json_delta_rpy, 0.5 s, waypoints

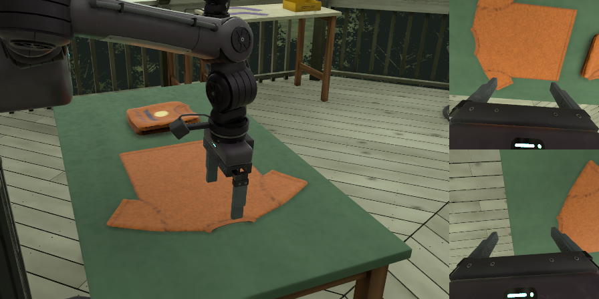R 353 -455 216, -2 9 -100, -2 100 9, 110. L 512 -5 309, 0 0 -100, 0 100 0, 110. Base. Camera 76 -1145 664, 34 84 -43, 93 -37 0

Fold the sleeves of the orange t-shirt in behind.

{"right": {"position": {"x": -41.2, "y": 135.5, "z": -86.6}, "rotation": {"roll": 9.5, "pitch": -1.3, "yaw": 20.1}}, "left": {"position": {"x": -0.1, "y": -0.1, "z": 0.0}, "rotation": {"roll": 0.0, "pitch": -0.1, "yaw": 0.0}}, "base": {"forward": -0.2, "left": 0.1, "turn_left": 0.0}}
